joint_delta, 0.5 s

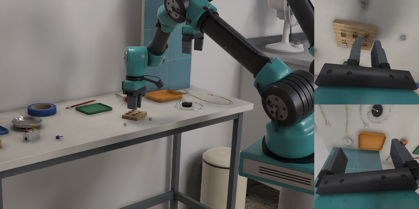R joints -1 31 96 -24 56 15, 636 -337 241, 0 0 -100, 0 100 0, 94. L joints -21 61 84 -27 46 49, 696 4 57, 0 0 -100, -14 99 0, 25. Camera -406 1624 622, 50 -82 -27, -85 -53 4

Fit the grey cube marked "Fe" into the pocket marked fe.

L470423538525543499535
